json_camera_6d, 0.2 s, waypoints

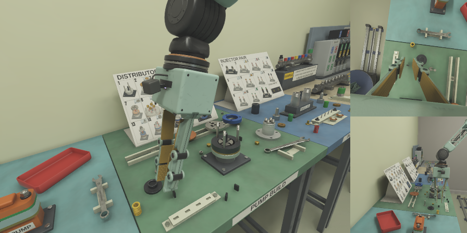R -18 138 393, -16 96 23, -49 -28 83, 30. Base. Camera 344, -9 -92 -37
{"arm": {"position": [-0.018, 0.138, 0.393], "rotation": [-0.858, -0.020, -0.514, -0.488, -0.282, 0.826], "gripper": 0.030}, "base": [0.000, 0.000, 0.000]}

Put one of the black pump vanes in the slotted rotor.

{"arm": {"position": [-0.018, 0.139, 0.394], "rotation": [-0.858, -0.024, -0.512, -0.485, -0.284, 0.827], "gripper": 0.030}, "base": [0.000, 0.000, 0.000]}
